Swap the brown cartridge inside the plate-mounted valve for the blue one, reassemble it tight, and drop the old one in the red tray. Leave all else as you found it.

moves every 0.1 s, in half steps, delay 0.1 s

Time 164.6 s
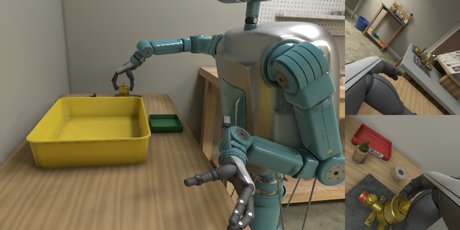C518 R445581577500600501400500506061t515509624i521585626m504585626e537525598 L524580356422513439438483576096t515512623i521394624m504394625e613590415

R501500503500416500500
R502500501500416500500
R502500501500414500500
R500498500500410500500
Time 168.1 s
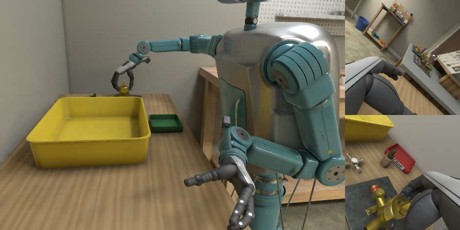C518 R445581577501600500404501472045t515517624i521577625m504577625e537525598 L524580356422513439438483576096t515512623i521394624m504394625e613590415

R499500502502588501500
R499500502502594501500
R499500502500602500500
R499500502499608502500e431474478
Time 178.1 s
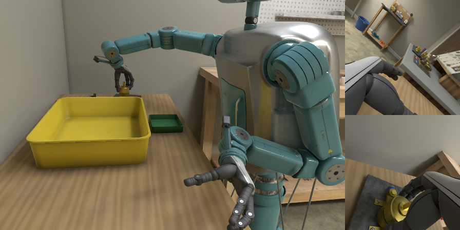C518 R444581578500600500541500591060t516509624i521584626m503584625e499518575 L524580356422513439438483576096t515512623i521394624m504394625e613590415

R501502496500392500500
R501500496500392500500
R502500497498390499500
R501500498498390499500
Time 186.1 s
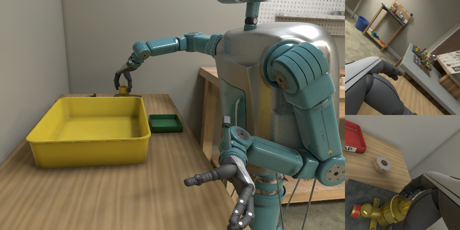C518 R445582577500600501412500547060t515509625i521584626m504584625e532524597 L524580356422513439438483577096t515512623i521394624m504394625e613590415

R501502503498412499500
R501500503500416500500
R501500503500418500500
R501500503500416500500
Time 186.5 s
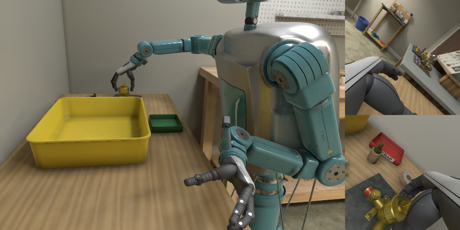C518 R445582577500600500401501484060t515509625i521584626m504584625e538526599 L524580356422513439438483576096t515512623i521394624m504394625e613590415

R500500500500416500500
R502500501500412500500
R500498500500402500500
R500498500500392500500e401482453
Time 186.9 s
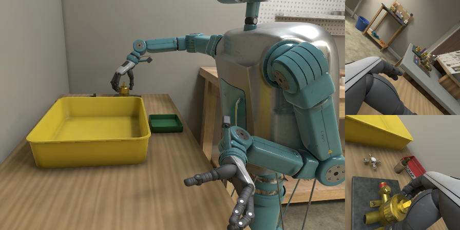C518 R445582578501600501429501430060t515509625i521584626m504584625e530524596 L524580356422513439438483576096t515512623i521394624m504394625e613590415

R498500499500388500500
R498498499500406500500
R501502496498448499500
R501500498500482500500
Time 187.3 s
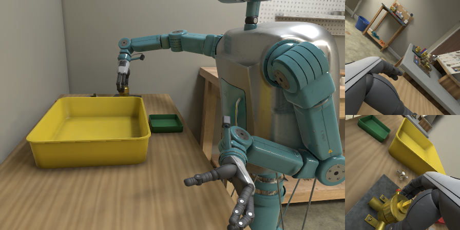C518 R445581578499600500495500400060t515509625i521584626m504584625e509522585 L524580356422513439438483576096t515512623i521394624m504394625e613590415

hold
hold
Rt500504500i500497500m500496500
Rt500505500i500496500m500495500
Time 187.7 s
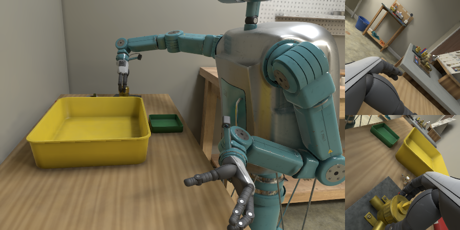C518 R445581577499600500503500400060t515509625i521584626m504584625e507523583 L524580356422513439438483576096t515512623i521394624m504394625e613590415

Rm500495500
Rt500504500i500495500m500495500
Rt500504500i500495500m500495500
Rt500504500i500494500m501500500
Rt500502500i500498500m500499500
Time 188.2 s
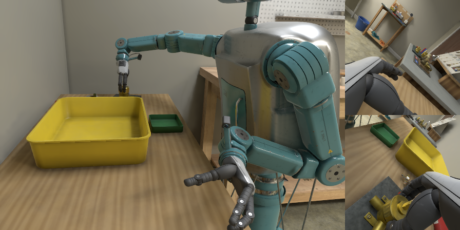C518 R445581577499600500503500400048t515515625i521578626m504578625e507522583 L524580356422513439438483576096t515512623i521394624m504394625e613590415

Rt500509499i500494499m500497499
Rt501515498i500490498m500494499
Rt501517497i500488497m500493498
R502500501500510500500t501518497i499487498m500492499
R502500501500530500500m500492498
R499500502500556500500
R499502502500582500500t502517497
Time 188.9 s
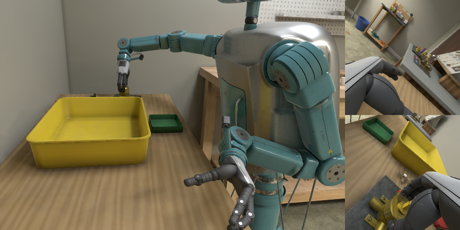C518 R445581577500600500489500401046t515516624i521577626m504577625e510522585 L524580356422513439438483576096t515512623i521394624m504394625e613590415

R499500502500596500500
R500502500500600500500
R500502500499598502500
R500502500499592502500
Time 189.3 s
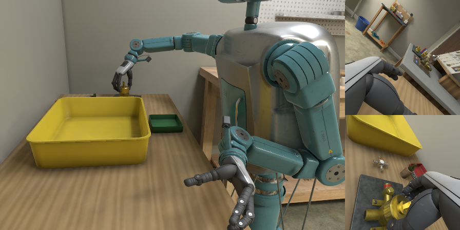C518 R445582577501600501429501430046t515516624i521577626m504577625e528523595 L524580356422513439438483576096t515512623i521394624m504394625e613590415

R500502500499588502500
R500502500500586500500
R500500500500584500500
R499500502499586502500
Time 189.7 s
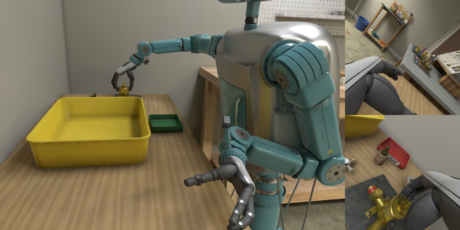C518 R445582577501600501401501486046t515516624i521577626m504577625e538525598 L524580356422513439438483576096t515512623i521394624m504394625e613590415

R499502502499592502500
R499500502500598500500
R497500501500602500500e434482480
R499500502500604500500
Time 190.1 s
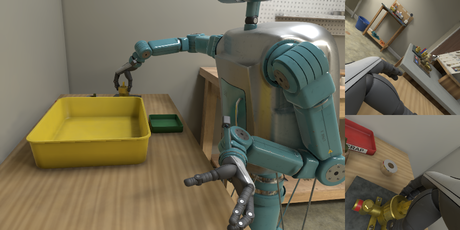C518 R444582577500600500414500551046t516516624i521577626m504577625e533524597 L524580356422513439438483576096t515512623i521394624m504394625e613590415

R499500502502606501500e411472460
R499500502500606500500
R498500503500606500500
R501500503500604500500 L500496500500500500500
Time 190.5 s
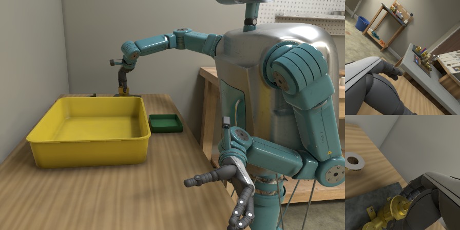C518 R444582577500600500482500598046t514515624i521576626m504576625e512519587 L524580356422513439438483576096t515512623i521394624m504394625e613591415

R501500503500596500500
R499500502500586500500e445498449 L500500500
R500500500500574500500
R500500500500566500500
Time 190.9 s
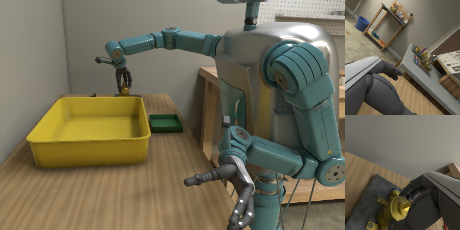C518 R444582578500600500539500592046t512515624i521576626m504577625e503519579 L524580356422513439438483576096t515512623i521394624m504394625e613590415

R500500500500558500500
R500500500500554500500
R500500500500550500500
R500500500500548500500t505519497
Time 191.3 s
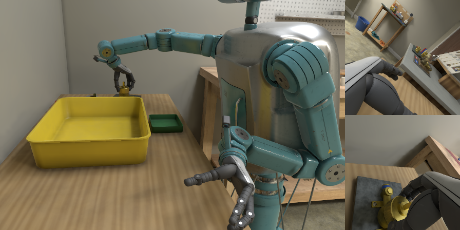C518 R444582578500600500573500568046t513515624i521576626m504577625e496521571 L524580356422513439438484576096t515512623i521394624m504394625e613590415

R500500500500544500500
R500500500500538500500t507519497
R501500498500524500500
hold
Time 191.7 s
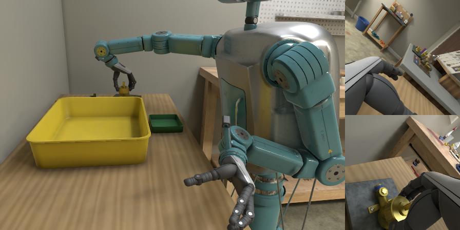C518 R444582578500600500590500544046t511516624i522576626m504577625e492523566 L524580356422513439438484576096t515512623i521394624m504394625e613590415

Rt509518497
hold
Rt508514498i498492498m500495499
R500500500500500500500t502505500i499497500m500498500
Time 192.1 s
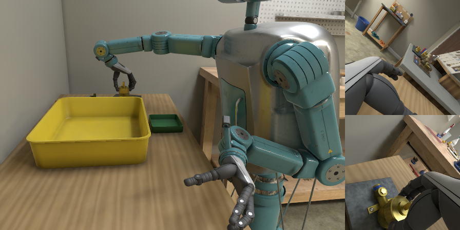C518 R444582578500600500590500543045t512516624i522576626m504577625e492523565 L524580356422513439438484576096t515512623i521394624m504394625e613590415

R500500500500496500500t499499500i500501500m500501500
R500500500500490500500t499499500i500501500m500501500
R498500499500482500500t499498500i500502500m500502500
R498500499500462500500t500498500i500502500m500502500e513486521
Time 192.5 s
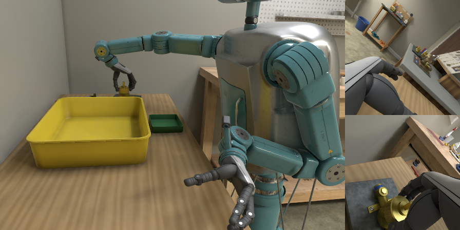C518 R444582578500600500588500548049t512514624i522578626m504579625e492523566 L524580356422513439438484576096t515512623i521394624m504394625e613590415

R500500500500444500500t500495500i500507500m500506500
R500500500500448500500t502496500i499507500m500506500
R500500500500464500500t503497500i499505500m500503500
R500500500500482500500i499501500
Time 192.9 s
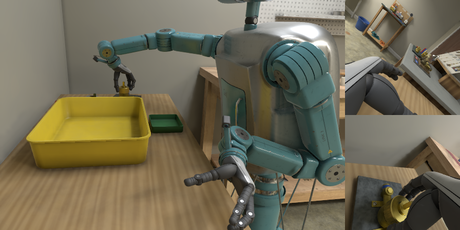C518 R444582578500600500567500575060t512510624i522585626m504585625e496520571 L524580356422513439438484576096t515512623i521394624m504394625e613590415

Rt502500500
hold
R500500500500500500500
Rt501503500i500499500m501497500
Rt500505500i500497500m501495500
Rt500505500i500496500m500495500
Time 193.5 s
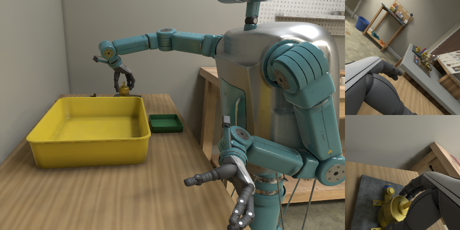C518 R444582578500600500563500578058t515511624i521584626m504583625e497520573 L524580356422513439438484576096t515512623i521394624m504394625e613590415

Rt500505500i500496500m500495500
Rt500504500i500496500m500495500
Rt500499500i500495500m500495500
Ri500494500m500500499
Ri500494500m500501500
Rt501506499i500496499m500497499
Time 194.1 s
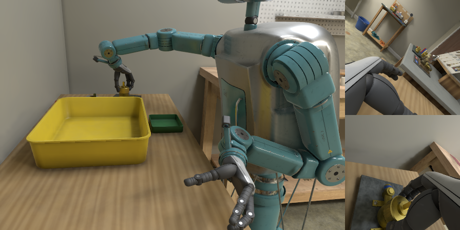C518 R444582578500600500563500578049t515513624i521577626m504578625e497520573 L524580356422513439438484576096t515512623i521394624m504394625e613590415

Rt501519498i500489498m500492499
Rt502530493i499481495m500489497
Rt502533492i499478494m500488497
R500500500500502500500i499477494m501486497
R500500500500516500500t503532491
R500500500500532500500t503533491
R500500500500540500500
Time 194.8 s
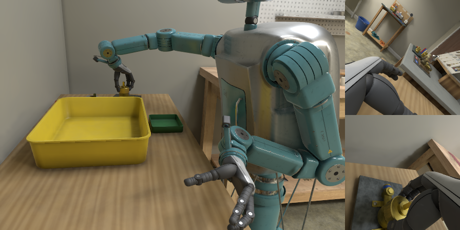C518 R444582578500600500568500573044t513516624i522575625m504576626e497520572 L524580356422513439438484576096t515512623i521394624m504394625e613590415

R500500500500542500500
R501500498500544500500t510533491m499486496
R502500497500540500500
R502500497500526500500t514533492
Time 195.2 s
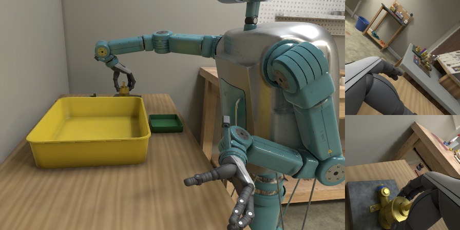C518 R444582578500600501587500550044t508516624i523574625m505577626e493523567 L524580356422513439438484576096t515512623i521394624m504394625e613590415

hold
Rt516533491
hold
Rt513526495i497484496m500489497
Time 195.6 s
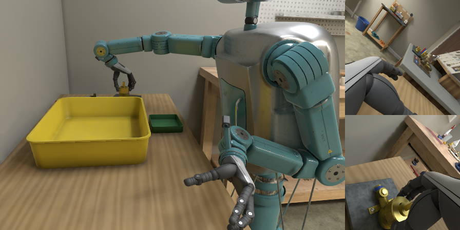C518 R444582578500600501590500544044t508516624i524574625m504577626e492523565 L524580356422513439438484576096t515512623i521394624m504394625e613590415

Rt504509499i499495499m500496499e498492496
R499498497t499500500i500501500m500501500
R499496497t500499500i500501500m500501500
R501496498t500498500i499501500m500501500
